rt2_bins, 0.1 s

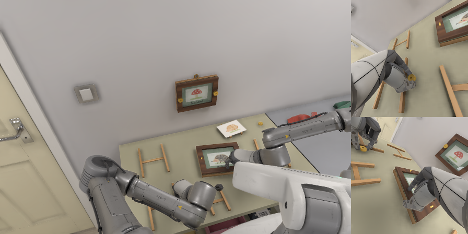R 503 -182 41, 16 13 -98, 77 60 21, 19, tips 14 26 134, 16 75 136, 7 47 80, -11 43 72. L 440 61 20, 3 1 -100, -94 -34 -4, 9, tips 15 -32 134, 17 -66 135, 7 -47 69, -11 -45 61. Base. Camera -47 205 898, 74 -18 -65, -27 -96 -4

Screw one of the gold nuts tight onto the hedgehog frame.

0 128 128 128 128 128 128 206 128 128 128 128 128 128 128 128 128 128 128 128 131 125 135 128 128 126 255 128 128 128 128 128 128 128 128 128 128 128 128 128 128 128
